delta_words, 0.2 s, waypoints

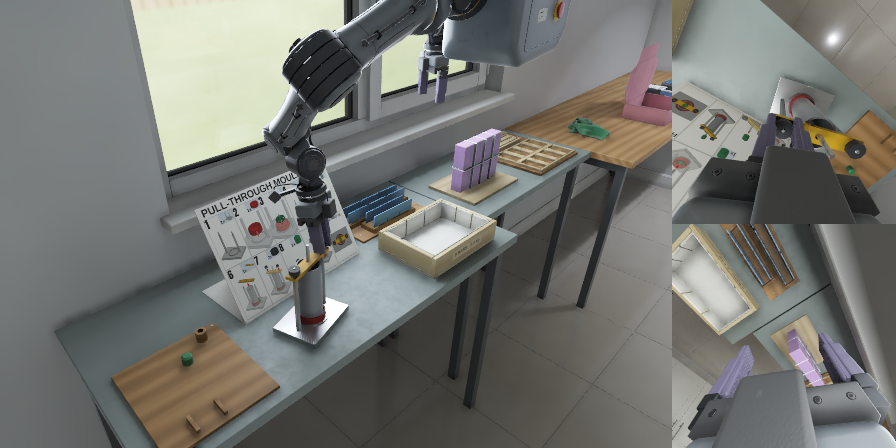R 290 424 1515, 0 100 0, -36 0 93, 94. L -44 615 954, 14 99 -6, -37 0 -93, 24. Base. Camera 799, -1 51 86, 100 2 0

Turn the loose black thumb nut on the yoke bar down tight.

R right 0 L left 1 down 2 near 2 cw 31 tipright 1 close 9 B500500500
